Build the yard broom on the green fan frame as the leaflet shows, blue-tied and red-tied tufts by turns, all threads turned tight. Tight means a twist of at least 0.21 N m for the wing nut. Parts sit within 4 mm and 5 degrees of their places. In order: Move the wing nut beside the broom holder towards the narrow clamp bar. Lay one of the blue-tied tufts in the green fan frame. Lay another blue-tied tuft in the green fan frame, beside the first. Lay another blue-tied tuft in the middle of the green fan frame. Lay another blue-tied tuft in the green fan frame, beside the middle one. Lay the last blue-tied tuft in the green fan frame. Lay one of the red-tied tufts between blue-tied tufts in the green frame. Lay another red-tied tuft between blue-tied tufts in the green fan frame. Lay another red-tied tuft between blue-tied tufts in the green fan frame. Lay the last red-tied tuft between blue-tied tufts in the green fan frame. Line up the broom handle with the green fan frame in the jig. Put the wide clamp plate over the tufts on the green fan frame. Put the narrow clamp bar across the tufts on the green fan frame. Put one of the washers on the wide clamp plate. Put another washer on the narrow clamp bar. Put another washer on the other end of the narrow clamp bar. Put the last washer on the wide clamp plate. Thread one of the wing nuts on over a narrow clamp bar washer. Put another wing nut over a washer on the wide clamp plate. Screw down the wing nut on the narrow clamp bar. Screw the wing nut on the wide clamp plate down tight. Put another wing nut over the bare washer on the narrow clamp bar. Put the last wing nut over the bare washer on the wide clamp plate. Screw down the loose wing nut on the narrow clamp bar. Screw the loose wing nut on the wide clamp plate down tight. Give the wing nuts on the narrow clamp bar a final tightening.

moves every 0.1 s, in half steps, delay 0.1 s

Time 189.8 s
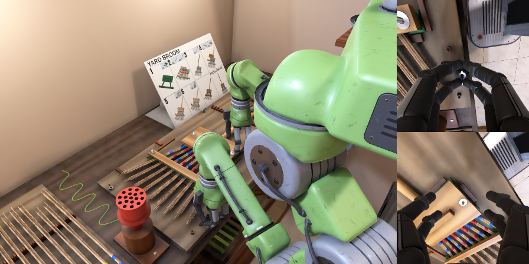C537 R535664455500600500518500402078t519450647i518544647m482544647r482456647e597627418 L509678387500600500565500424000t518506646i518493646m482492646r482507647e548640325

Rt500508500i500488500m500488500r500512500
Rt500509500i500488500m500488500r500512500
Rt500509500i500488500m500488500r500512500
Rt500512500i500488500m500488500r500512500
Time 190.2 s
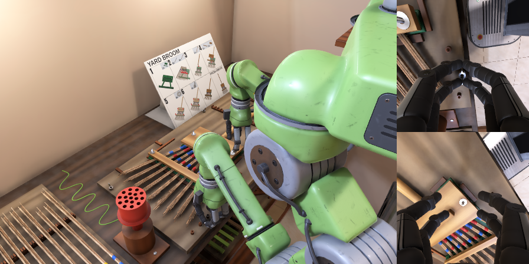C537 R535664455500600500518500402053t519460647i518530647m482530647r482470647e597627418 L509678387500600500565500424000t518505646i518493646m482492646r482507647e548640325

Rt500512500i500487500m500488500r500513500
Rt500512500i500488500m500489500r500512500
Rt500512500i500494500m500494500r500506500
Rt500512500i500496500m500495500r500505500
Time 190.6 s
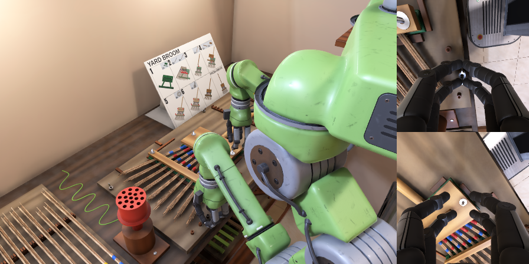C537 R535664455500600500518500402025t519475647i518516647m482517647r482483647e597627418 L509678387500600500565500424000t518505646i518493646m482492646r482507647e548640325

Rt500503500i500497499m500497499r500503499
Rt500503498i500492497m500491497r500509497 Lt500498499
Rt500502500i500499500m500499500r500501500
Rt500502500i500499500m500499500r500501500
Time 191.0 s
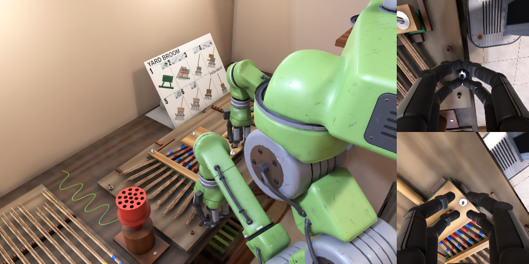C537 R535664455500600500518500402014t519482646i518512646m482512646r482488646e597627418 L509678387500600500565500424000t518506646i518493646m482492646r482507647e548640325

Rt500504500i500496499m500497499r500504499 Li500503499
Rt500505498i500493497m500493497r500507497
Rt500501501i500502501m500502501r500498501
R499500502t500501501m500505502r500494502 L502496499
R490500517500508500500 L502478499
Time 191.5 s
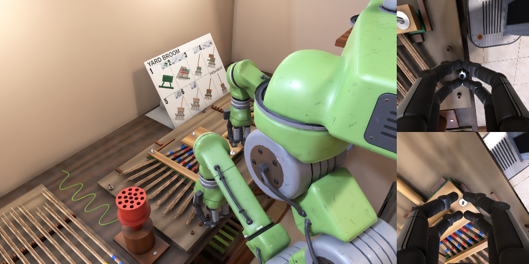C537 R534664455500600500518500402008t519485646i518510645m482510645r482491645e597627418 L509678387500600500565500424000t518506646i518493646m482492646r482507647e548640325

R483498534500520500500i500503501 L501456502
R482498553501530502500r500499500 L501436518
R489498568502534501500 L503430539i500504498
R503500574502538501500e475504528 L505452567
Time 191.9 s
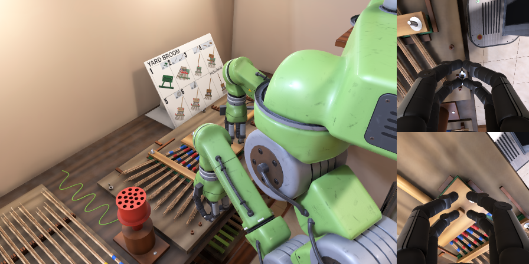C537 R531664463500600500502500400012t519486647i518514647m482514647r482486647e591626423 L510668390500600500565500424000t518506646i518493646m482492646r482507647e545632329

R513500573502542501500e483506526 L506482586500498500500
R523500570503544503500e490502524 L506498577
R528498569503544503500e494502523 L505504553e486502529
R534498565502544501500e498502513 L503502526e491506519
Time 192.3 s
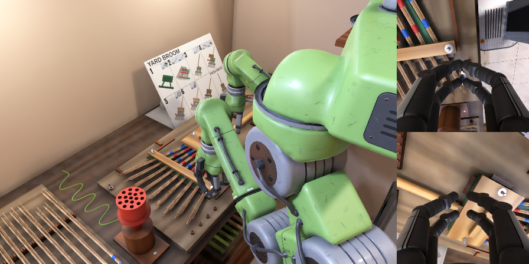C537 R535664479499600501471501404012t519486647i518514647m482514647r482486647e588626429 L511664406500600499565499424000t518506646i518493646m482492646r482507647e539629340

R537496562502544501500e498498523
R541498563502546501500 Li500503499
R543498560502548501500
R543498560502548501500 L499500498500498500500
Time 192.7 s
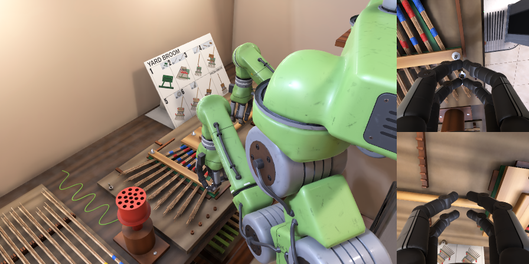C537 R543664493498600502441501419012t519486647i518514647m482514647r482486647e588626434 L511664408500600500565500424000t518506646i518493646m482492646r482507647e538630341

R543498560502548501500
R544498558503548503500
R543498556503548503500 Li500504498
R543498556501548504500
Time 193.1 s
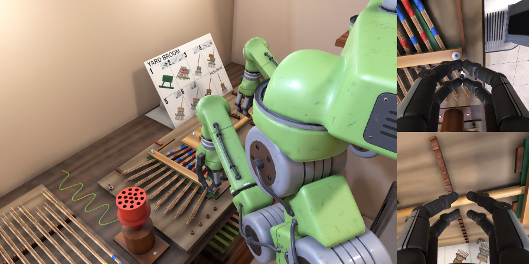C537 R552664506498600503417500445012t519486647i518514647m482514647r482486647e589624440 L511665408500600500566500425000t518506646i518493646m482492646r482507647e538630341

R542498557501548502500
R542498557501548502500 Li500504499
R544498558503548503500
R544498558503548503500
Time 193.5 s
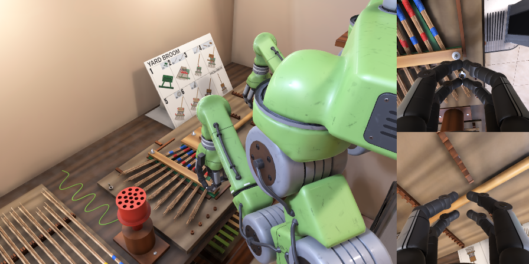C537 R562664518497600504403498478012t519486647i518514647m482514647r482486647e590622447 L511665408500600500566500425000t518506646i518493646m482492646r482507647e538630341

R542498557501548504500
R542498557501548504500 L501500498i500503498
R544498558501548504500
R544496558503548503500
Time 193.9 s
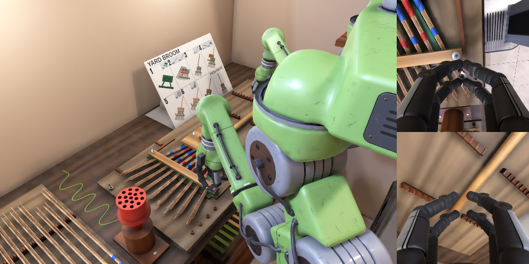C537 R571664531496600505401495514012t519486647i518514647m482514647r482486647e592619456 L511665408500600500566500425000t518506646i518493646m482492646r482507647e538630341

R542496559503548503500
R542498559501546504500
R542498559501544504500 Li500504499
R544498558501544504500
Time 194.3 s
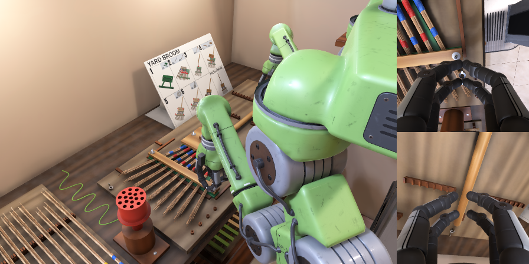C537 R581664544495600506412493547012t519486647i518514647m482514647r482486647e595615466 L511665408500600500566500425000t518506646i518493646m482492646r482507647e538630341

R542496559501544504500
R542496559501542504500
R542498559503540503500
R544498558503538503500
